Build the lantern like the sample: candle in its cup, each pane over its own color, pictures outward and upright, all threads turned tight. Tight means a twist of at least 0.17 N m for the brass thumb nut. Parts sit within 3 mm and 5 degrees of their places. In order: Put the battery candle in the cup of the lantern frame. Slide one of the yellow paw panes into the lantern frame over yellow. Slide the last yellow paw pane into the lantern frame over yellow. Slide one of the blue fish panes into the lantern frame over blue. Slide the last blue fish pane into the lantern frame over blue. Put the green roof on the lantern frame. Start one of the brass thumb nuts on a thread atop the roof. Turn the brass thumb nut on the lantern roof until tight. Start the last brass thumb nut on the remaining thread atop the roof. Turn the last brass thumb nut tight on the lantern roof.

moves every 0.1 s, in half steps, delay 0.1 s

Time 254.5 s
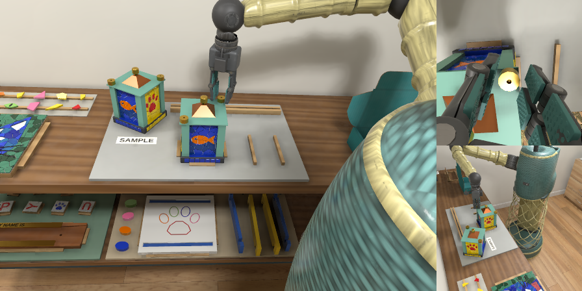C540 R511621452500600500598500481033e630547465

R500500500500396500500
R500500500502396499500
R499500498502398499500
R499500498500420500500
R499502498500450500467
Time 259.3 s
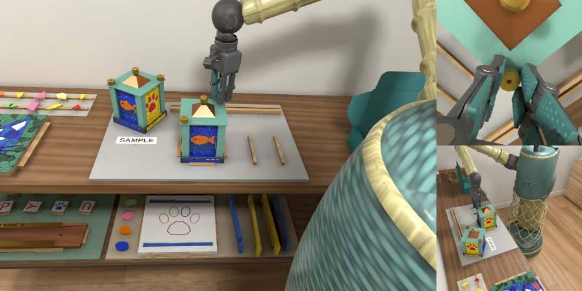C540 R511621452500600501442499582020e625524456

hold
hold
hold
R500498500
R500488500
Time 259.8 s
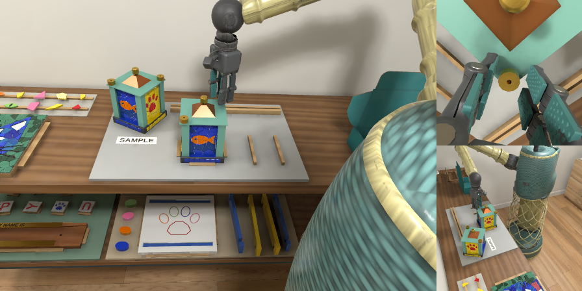C540 R511621452500600501442499582035e625524456

R499472498
R500444497
R500418497
R499410498
R499420498e512480486
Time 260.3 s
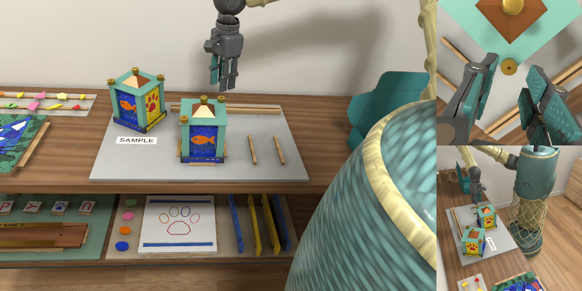C540 R511607452500600501442499582035e628520453

R500442500
R500464500
R500484500
hold
hold
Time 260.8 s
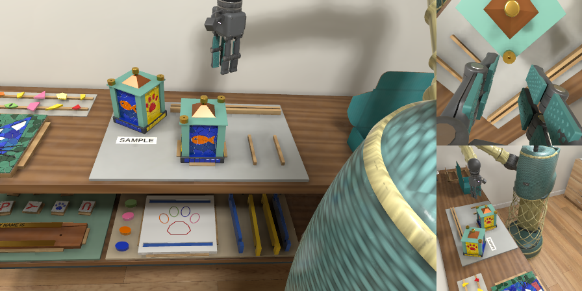C540 R511596452500600501442499582035e630517451

hold
hold
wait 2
R500502500
hold
hold
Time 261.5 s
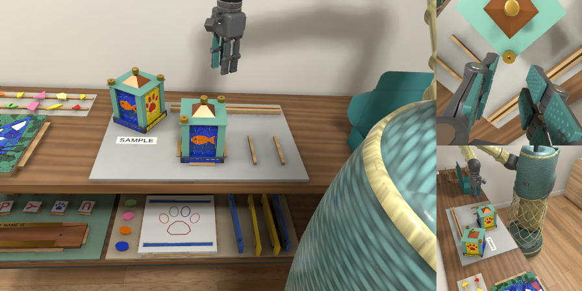C540 R511597452500600501442499582035e630517451

hold
hold
hold
hold
hold
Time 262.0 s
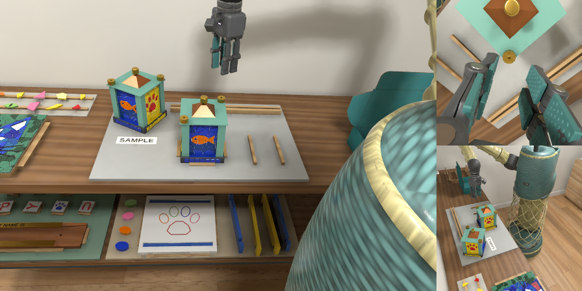C540 R511597452500600501442499582035e630517451

hold
hold
hold
hold
hold
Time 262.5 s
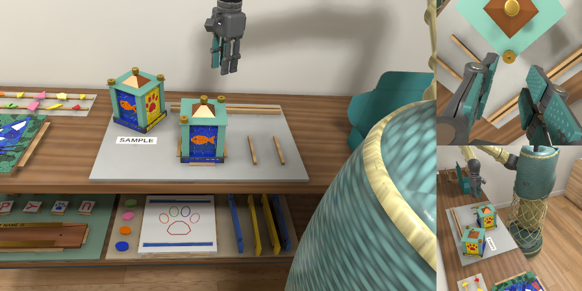C540 R511597452500600501442499582035e630517451

done
